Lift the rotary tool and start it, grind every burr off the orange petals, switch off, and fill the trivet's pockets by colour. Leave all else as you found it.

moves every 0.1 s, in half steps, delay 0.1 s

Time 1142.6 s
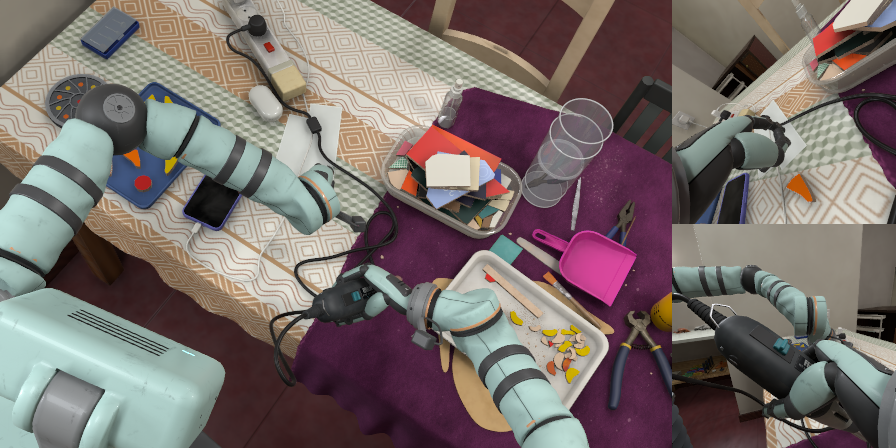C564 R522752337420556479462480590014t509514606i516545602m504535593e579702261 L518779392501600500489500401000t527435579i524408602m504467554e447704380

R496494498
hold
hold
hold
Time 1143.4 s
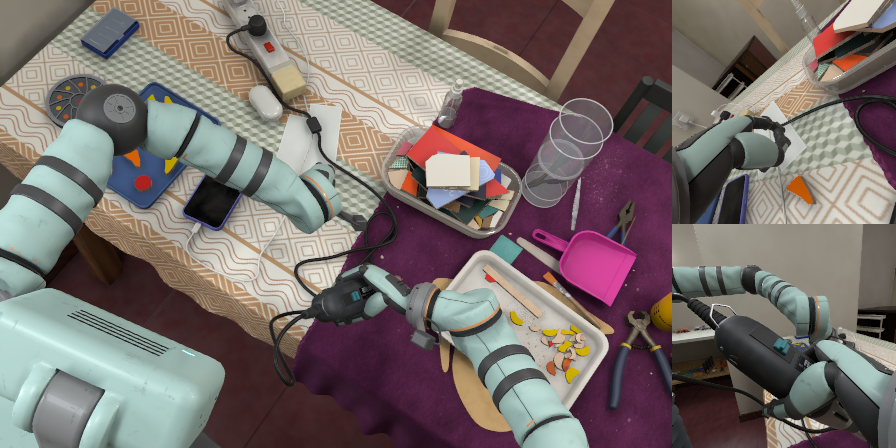C564 R522751336420556479462480590014t509514606i516545602m504535593e579702261 L519779393501600500489500401000t527435579i524408602m504467554e447705379

L517496530501502502500
L510496518
hold
hold
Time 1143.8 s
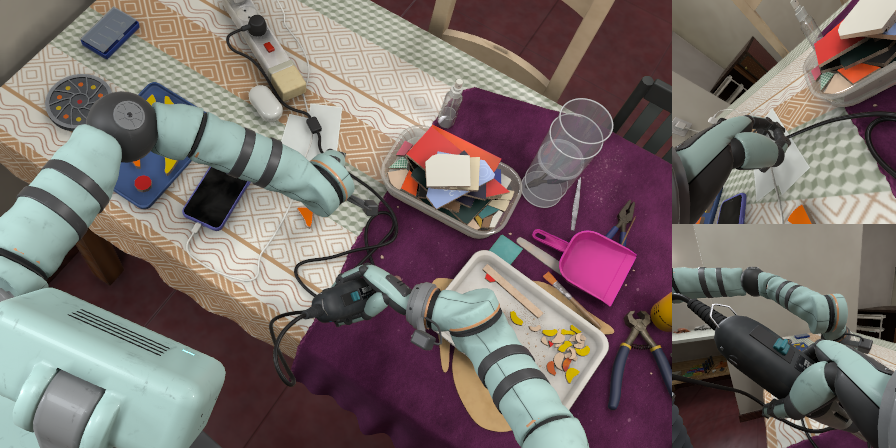C564 R522752337420556479462480590014t509514606i516545602m504535593e579702261 L522779399499600500489500401000t527435579i524408602m504467554e450707378

hold
hold
hold
hold
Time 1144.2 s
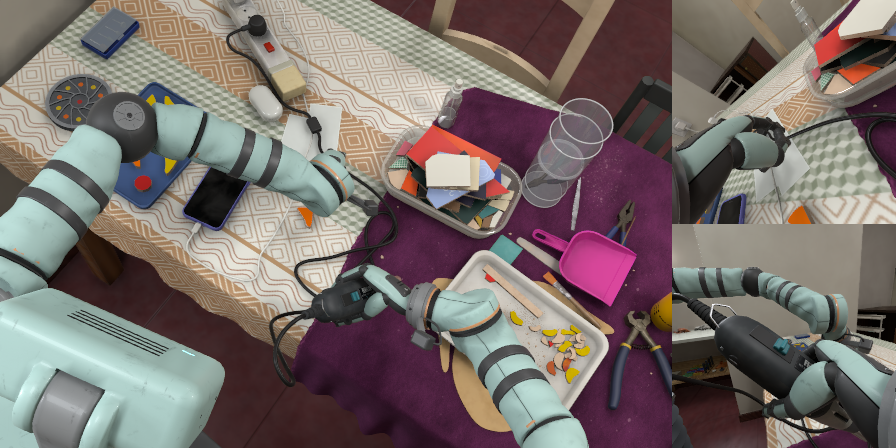C564 R522752336420556479462480590014t509514606i516545602m504535593e579702261 L522779399500600500488500401000t527435579i524408602m504467554e450707378

hold
hold
hold
hold
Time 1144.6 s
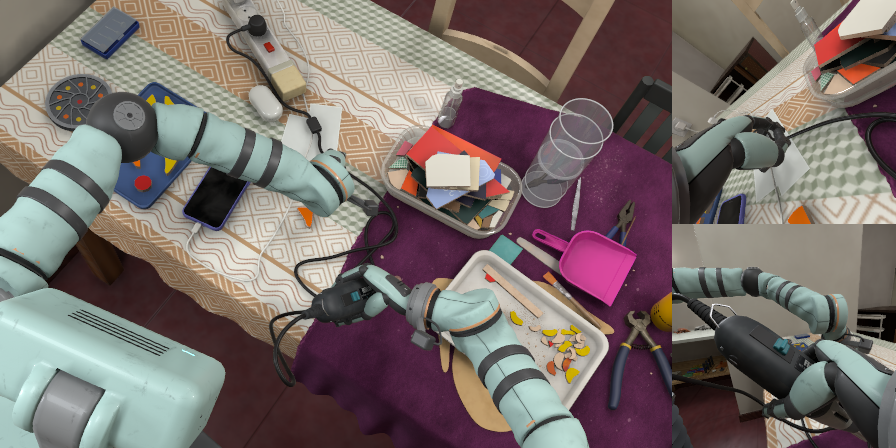C564 R522752336420556479462480590014t509514606i516545602m504535593e579702261 L522779399500600500488500401000t527435579i524408602m504467554e450707378

hold
hold
hold
hold
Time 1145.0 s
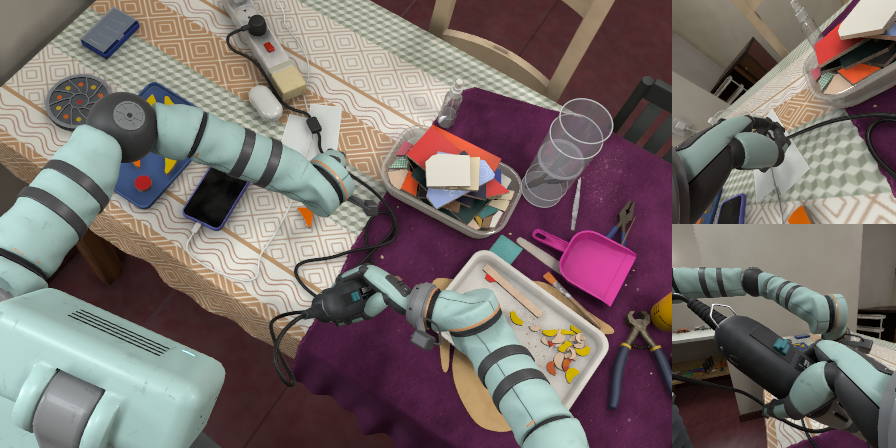C564 R522752336420556479462480590014t509514606i516545602m504535593e579702261 L522779399500600500488500401000t527435579i524408602m504467554e450707378

hold
hold
hold
hold
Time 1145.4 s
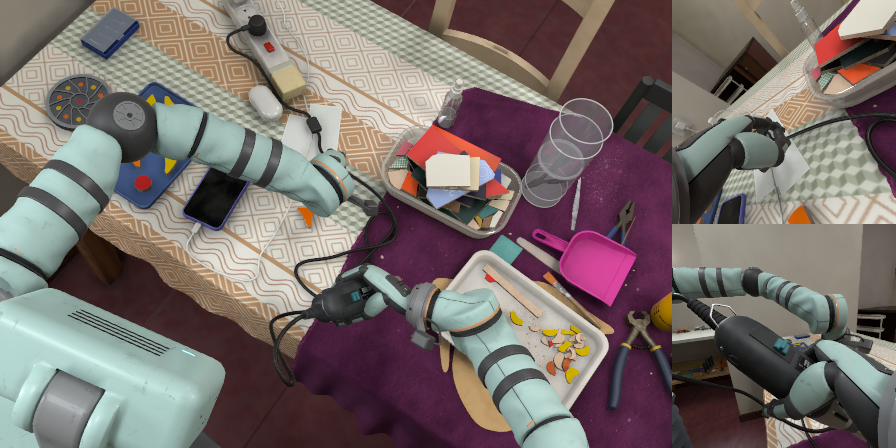C564 R522752336420556479462480590014t509514606i516545602m504535593e579702261 L522779399500600500488500401000t527435579i524408602m504467554e450707378

hold
hold
hold
hold
